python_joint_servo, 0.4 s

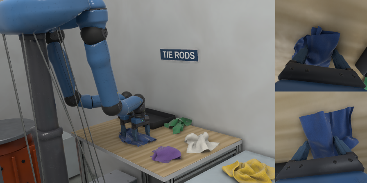R joints -29 8 79 0 -87 -60, 429 -19 876, 0 0 -100, -100 1 0, 81. L joints -18 3 85 0 -88 -72, 430 98 876, 0 0 -100, 100 -1 0, 79. Torso joints 845. Base. Camera -632 -1452 1544, 58 78 -22, 79 -61 -9
right.servo_j([-0.514, 0.135, 1.380, -0.003, -1.514, -1.051])
right.gripper.move(0.081)
left.servo_j([-0.323, 0.046, 1.486, 0.002, -1.534, -1.253])
left.gripper.move(0.079)
torso.move(0.845)
base.move(0.000, 0.000, 0.000)

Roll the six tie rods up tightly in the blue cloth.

right.servo_j([-0.518, 0.123, 1.394, -0.003, -1.515, -1.047])
right.gripper.move(0.072)
left.servo_j([-0.329, 0.034, 1.503, 0.002, -1.537, -1.247])
left.gripper.move(0.071)
